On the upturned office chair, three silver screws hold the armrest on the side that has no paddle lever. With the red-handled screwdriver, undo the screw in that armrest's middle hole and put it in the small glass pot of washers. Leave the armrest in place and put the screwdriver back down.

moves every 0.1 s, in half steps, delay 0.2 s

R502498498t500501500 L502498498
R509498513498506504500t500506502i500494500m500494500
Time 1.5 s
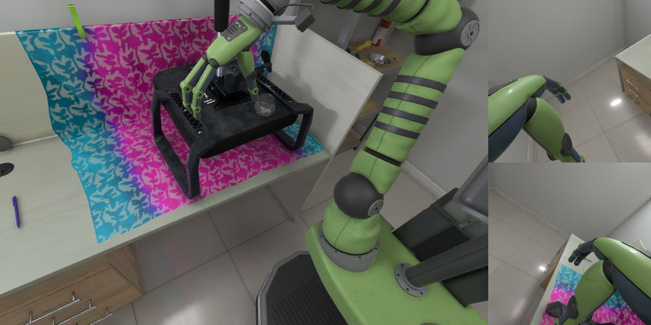C549 R495570353500600500413500451118t515472641i523610644m506610644e607535381 L509555238500600500587500549118t515527641i523390644m506390644e620525221

R516500536495514507500t500511502i500488500m500488500
R529502564490524515500t500511504i500488500m500488500
R538504587488532519500t500511501i500488500m500488500
R547508600485538522500t500509499i500488500m500488500
R552512607485542524500t500505498i500488500m500488500
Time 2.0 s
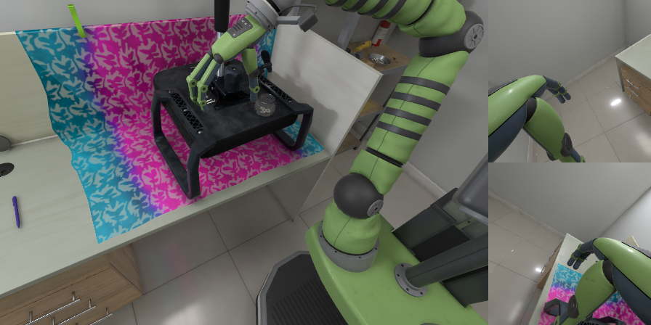C549 R497570360494600496409493460095t515486645i523596644m506596644e614538382 L509555238500600500587500549118t515527641i523390644m506390644e620525221

R554516607487544527500t500505500i500488500m500488500
R554518605489546527500t500506501i500489500m500488500
R555518601491546525500i500495500m500495500
R553520597493548523500t500507499i500496500m500496500 L502500498
R552518593495548522500t500507501i500498500
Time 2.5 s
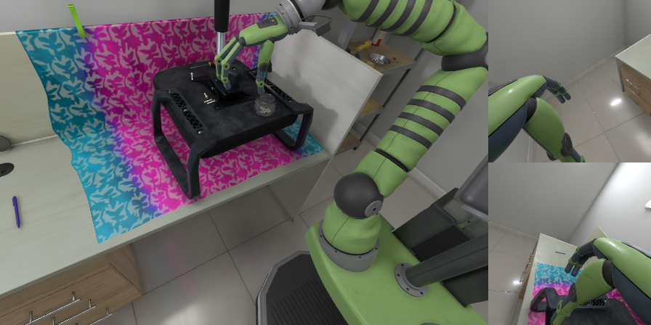C549 R504573378478597491404477485070t515494645i523578644m506578644e631545381 L509555238500600500587500549118t515527641i523390644m506390644e620525221

R550518588496550520500
R547514584498550516500t500505501
R547512580499552512500t500504501
R543508576501552510500i500498500m500499500
R544502574501554508500t500508501i500494499m500497499
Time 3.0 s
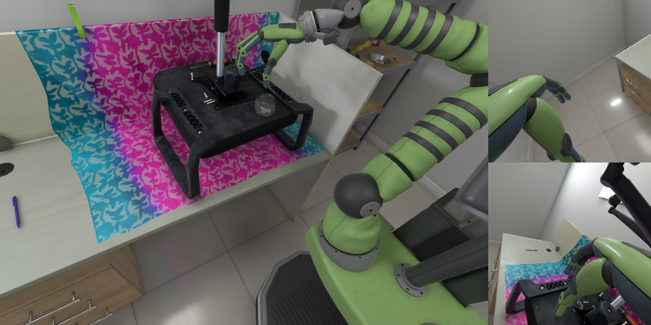C549 R513576398463593498409464520058t515503646i523576644m506576644e647548366 L509555238500600500587500549118t515527641i523390644m506390644e620525221

R542500573501554506500t499500500i500499500m500500499
R540498571500554504500t500499499i500503500m500501500
R536498571500554502500t500498499
R534498570500554502500
R530498574498554500500
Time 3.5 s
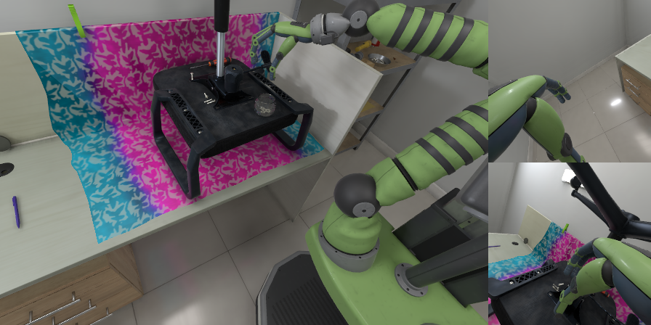C549 R520577411460591510421461547055t515505646i523575644m506575643e646543350 L509555238500600500587500549118t515527641i523390644m506390644e620525221

R527500578496554500500
R522506583494552497500
R516512588492552497500
R507524597490552497500
R497536608486550498500
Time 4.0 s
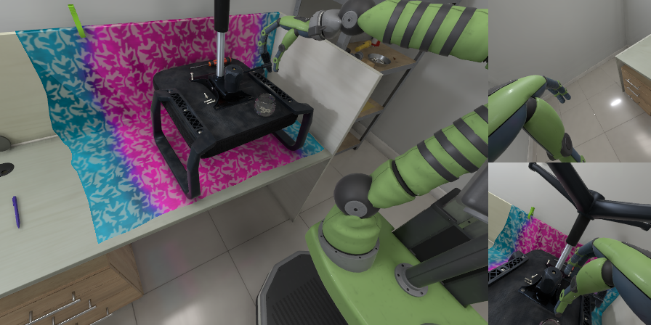C549 R525577428467592521445463575055t515507646i523576644m506576643e626530331 L509555238500600500587500549118t515527641i523390644m506390644e620525221

R486550619482548500500
R477562628477542503500
R469568631477538507500
R464572633479532510500
R462568634482530512500
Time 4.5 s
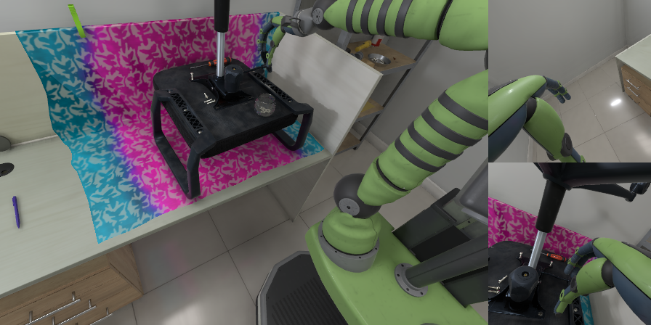C549 R523585448473594519468473591055t515507646i523576644m506576643e604523335 L509555238500600500587500549118t515527641i523390644m506390644e620525221

R462562636486528514500
R466552639492526513500
R471544642499524512500
R475532644503518508500
R475524644508514503500
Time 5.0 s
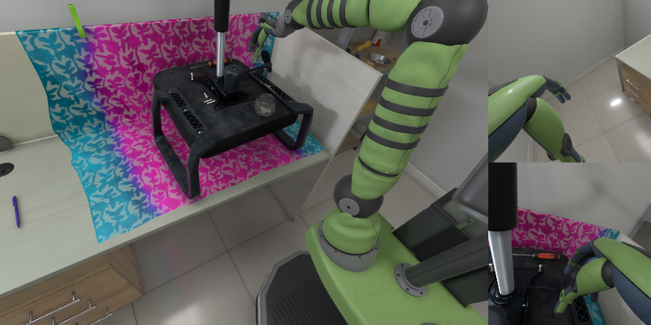C549 R515598474469594514488482598055t515507646i523576644m506576643e582524358 L509555238500600500587500549118t515527641i523390644m506390644e620525221

R467518643513504495500
R454516638516492486500
R444518620516478480500
R436520597515468476500
R435522571511460473500
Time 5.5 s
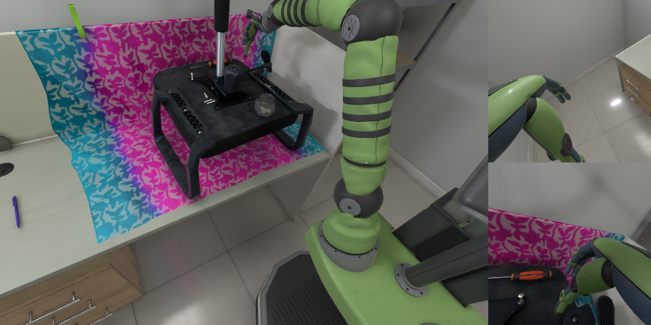C549 R507603503473594520490477597055t515507646i523576644m506576643e559536380 L509555238500600500587500549118t515527641i523390644m506390644e620525221

R436522551509456475500
R441520535509456477500
R449518526506458481500
R457514519506462483500
R464512514506466487500
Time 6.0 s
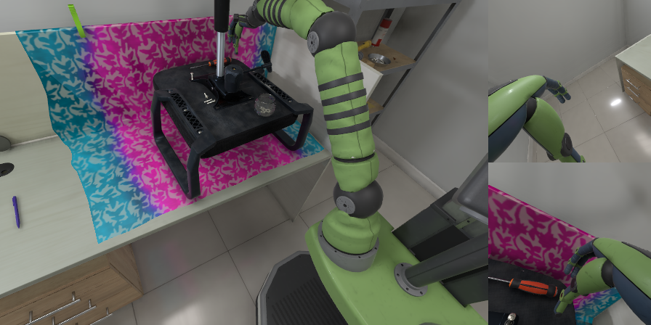C549 R495608514483597520461475588055t515507646i523576644m506576643e551548393 L509555238500600500587500549118t515527641i523390644m506390644e620525221

R475508509505474491500
R485504504
hold
hold
hold
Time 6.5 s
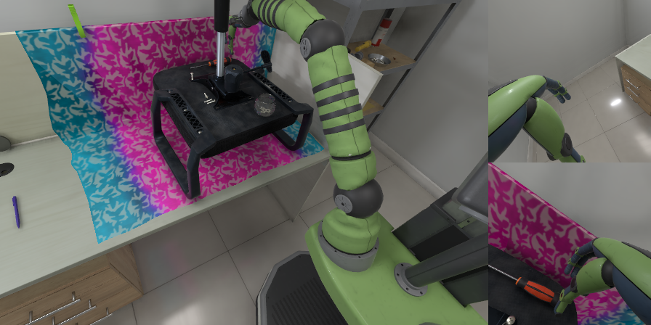C549 R490610516487597520445476580055t515507646i523576644m506576643e551553398 L509555238500600500587500549118t515527641i523390644m506390644e620525221

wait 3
R504496496
hold
hold
R502496498
hold
hold
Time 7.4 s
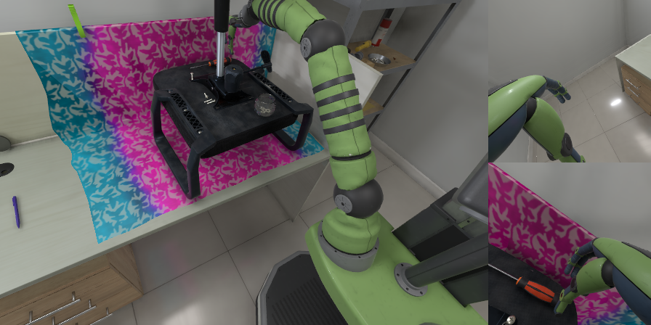C549 R490609516486597520445476580055t515507646i523576644m506576643e551552398 L509555238500600500587500549118t515527641i523390644m506390644e620525221

R502502500t500501500
R500522502t500505500i500495500m500495500
R499548506
R497568510i500496500
R497574510500502500500t500505501i500497500
R497566510t499499500i500499500
R497554506
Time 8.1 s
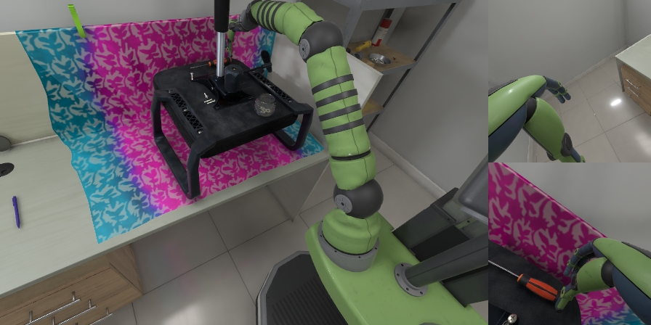C549 R490616517486597520445476580043t516513646i523571644m506571643e550555400 L509555238500600500587500549118t515527641i523390644m506390644e620525221

R500534504
hold
R502506500t500499500
Rt500502500i500498500m500498500
Rt500505500i500495500m500495500
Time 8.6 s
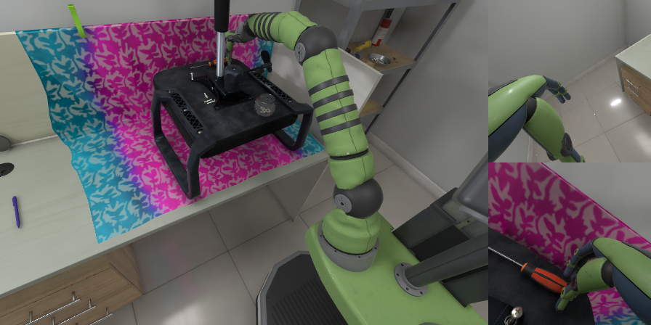C549 R489625518487597520446476580044t515512646i523570644m506571643e549557402 L509555238500600500587500549118t515527641i523390644m506390644e620525221

hold
Rt500505500i500495500m500495500
Rt500505500i500495500m500495500
Rt500505500i500495500m500495500
Rt500506500i500497499m500499499
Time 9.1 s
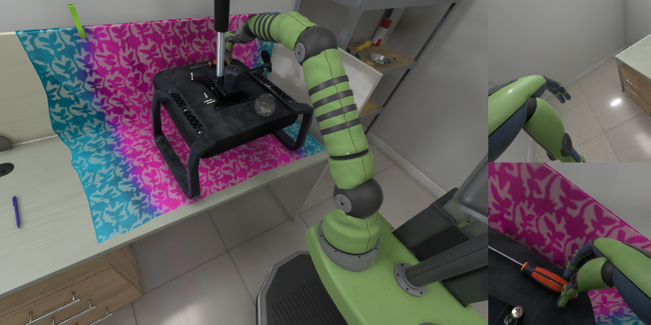C549 R489625518487597520446476580032t515518647i523564644m506564643e549557402 L509555238500600500587500549118t515527641i523390644m506390644e620525221

Rt501520501i498489496m500495498
Rt502534498i497481492m500491496
Rt503538496i497479491m500488495
Rt503537496i497477491m499487495
Rm499486495
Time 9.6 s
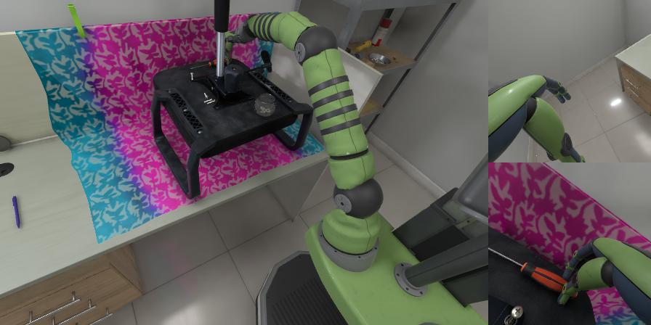C549 R489625518487597520446476580026t514522647i523562644m506564644e549557402 L509555238500600500587500549118t515527641i523390644m506390644e620525221

Rt504537496
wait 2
R502494498 L502494498
R502480498e502484502 L502480498e498482502
R502460498e502466502 L502462498e498464502
R502440498e502448502 L504442498e498448502
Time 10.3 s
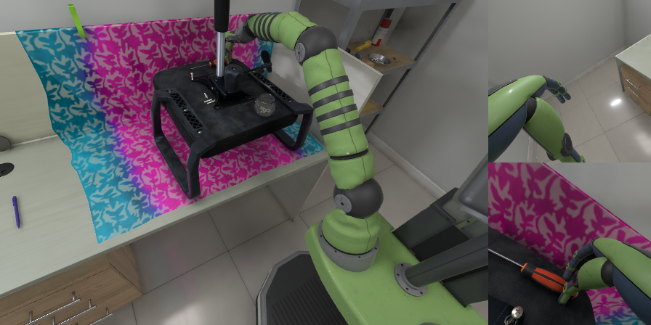C549 R489625518487597520446476580025t513523647i522562644m506563644e549557402 L509555238500600500587500549118t515527641i523390644m506390644e620525221

R504428498e500442502 L504432498e498442502
R502428498e500442502 L504430498e496442502
R502436500e500444502 L502438498e498442502
R502454500e500452504 L502456498e500446500
hold
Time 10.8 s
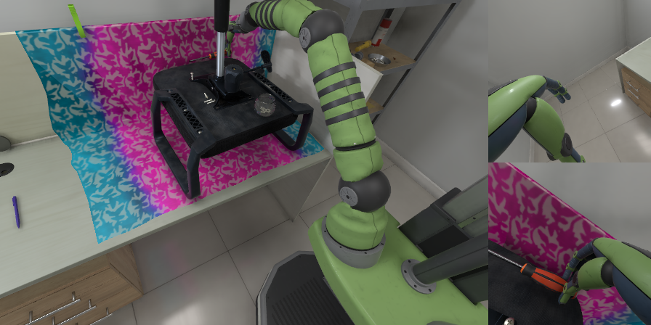C549 R489613518487597520446476580025t513522647i522562644m506563644e550546402 L509543238500600500587500549118t515527641i523390644m506390644e620515221

Rt506537496
hold
hold
hold
R511500495495508505500
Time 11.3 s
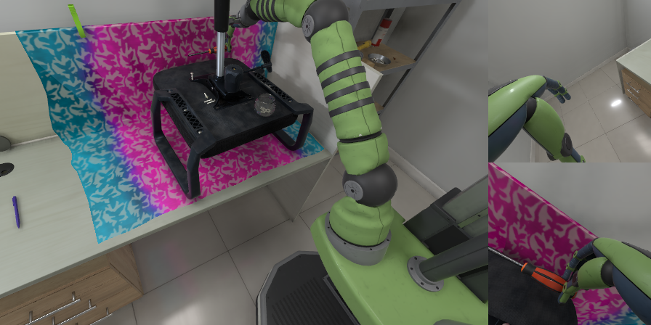C549 R489611518487597520446476580025t515522647i522562644m506563644e550542403 L509540238500600500587500549118t515527641i523390644m506390644e620510221

R519506494490516513500
R529512493486526518500
R537514492481532524500
R540514489479534526500
R540510485478536530500
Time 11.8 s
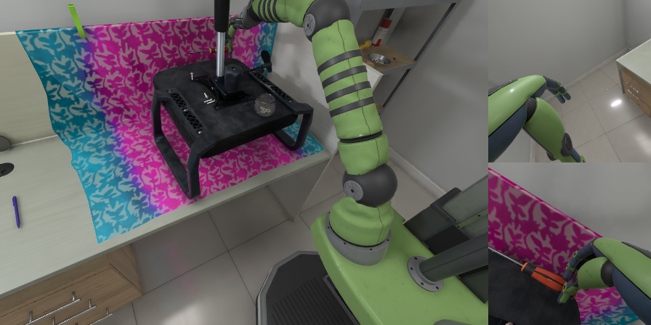C549 R492612517481597516456477587025t515522647i522562644m506563644e550541402 L509540238500600500587500549118t515527641i523390644m506390644e620510221

R540504483480538530500
R539498478480538530500
R537490472480538532500
R536482468480536532500
R535476460480536534500
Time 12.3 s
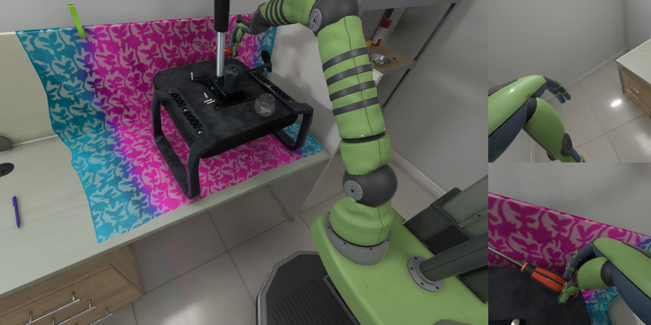C549 R498614515468594509480483597025t515522647i522562644m506563644e552538400 L509540238500600500587500549118t515527641i523390644m506390644e620510221

R534468454482534534500
R535462444482534534500
R540454434482534534500
R548448421482534536500
R559444410480532536500
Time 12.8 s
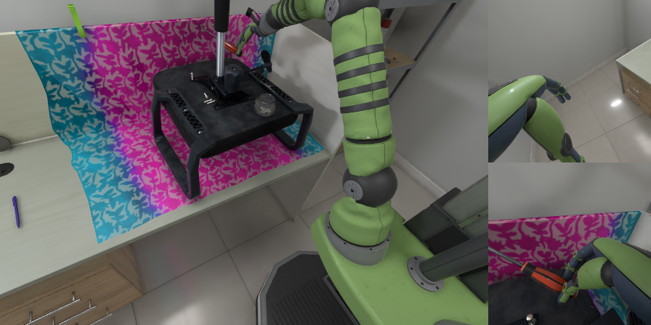C549 R503608507449586508505494600025t515522647i522562644m506563644e557530392 L509540238500600500587500549118t515527641i523390644m506390644e620510221

R574446400480530534500
R587450395479526528500
R601460397479520522500
R612468400478514516500
R622478408477506511500
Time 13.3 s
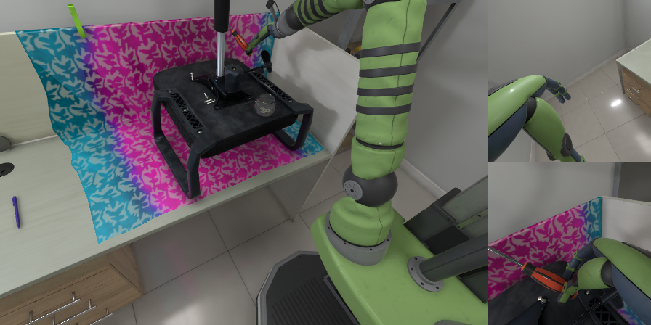C549 R514598490434574510525510596025t515522647i522562644m506563644e566518376 L509540238500600500587500549118t515527641i523390644m506390644e620510221

R625484412473500505500
R623486414470492500500
R615486411464484496500
R598484401459480491500
R579480392455476489500e503492470
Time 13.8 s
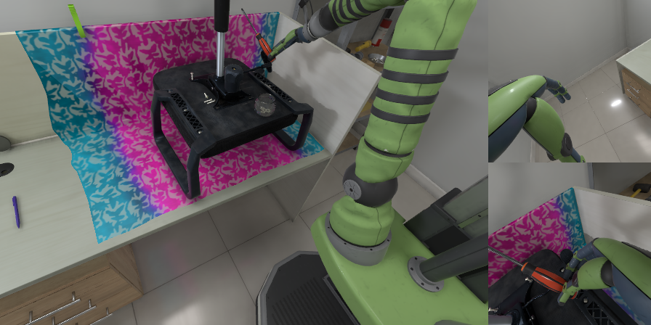C549 R538594471430571498526529592025t515522647i522562644m506563644e575510360 L509540238500600500587500549118t515527641i523390644m506390644e620510221

R556476380455476487500t503537497i498478491m500486494e502492462
R539476370455474487500e503490456
R526478362457474485500e506490446
R517484357461474485500
R509492356463474486500
